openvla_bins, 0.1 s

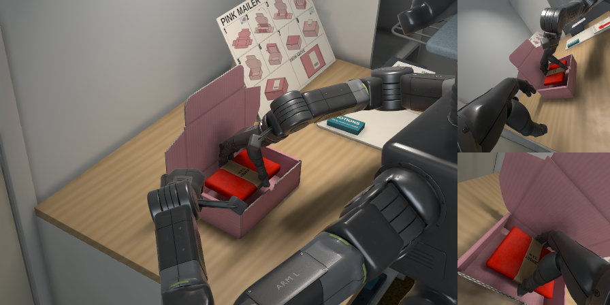R 35 45 1569, 0 81 59, -80 -36 49, 96, tips 15 -12 123, 21 108 123, 4 109 123, -13 106 122, -27 102 104. L -67 107 1327, 1 56 83, -4 83 -55, 73, tips 15 -2 125, 24 -90 126, 7 -91 125, -10 -40 66, -21 -39 60. Base. Camera 1044, 0 -81 -59

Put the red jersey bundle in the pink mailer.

128 137 134 128 128 128 240 127 128 128 128 128 128 128 128 128 128 128 128 128 128 128 128 128 128 128 128 128 194 128 128 128 128 128 128 128 128 128 128 128 128 128 128 128 128 128 128
